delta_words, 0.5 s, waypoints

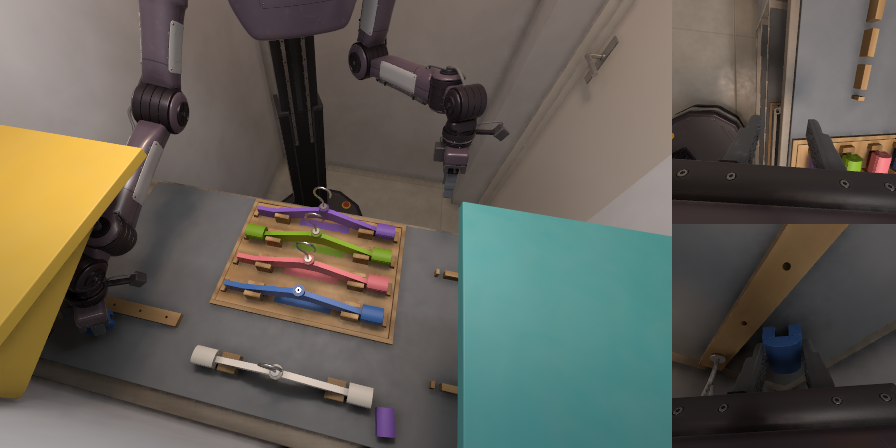R -536 687 184, -35 91 -20, 49 0 -87, 35. L 277 592 492, 7 96 -26, -23 -24 -94, 48. Base. Camera 1595, 0 84 54, 100 1 0

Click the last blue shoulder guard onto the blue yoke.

R right 189 up 36 away 51 tipaway 1 cw 27 close 10 L right 1 tipaway 0 B500500500
